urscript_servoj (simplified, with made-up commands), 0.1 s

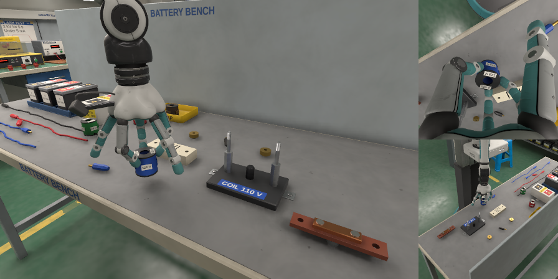R joints 36 33 129 0 18 -51, 373 -229 892, 0 0 -100, 97 26 0, 42, tips 0 -28 146, 98 -32 141, 17 23 146, -17 25 146, -95 -31 142. Torso joints 776. Base. Camera 95 -588 1128, 74 52 -42, 57 -82 -1
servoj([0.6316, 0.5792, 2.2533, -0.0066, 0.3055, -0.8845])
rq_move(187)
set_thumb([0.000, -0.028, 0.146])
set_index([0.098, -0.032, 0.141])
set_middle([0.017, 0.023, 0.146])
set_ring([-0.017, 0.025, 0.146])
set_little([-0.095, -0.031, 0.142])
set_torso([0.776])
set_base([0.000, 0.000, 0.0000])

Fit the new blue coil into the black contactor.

servoj([0.6604, 0.5070, 2.1927, 0.0142, 0.4408, -0.9062])
rq_move(211)
set_thumb([0.000, -0.013, 0.139])
set_index([0.096, -0.031, 0.142])
set_middle([0.009, 0.012, 0.141])
set_ring([-0.009, 0.013, 0.141])
set_little([-0.089, -0.029, 0.145])
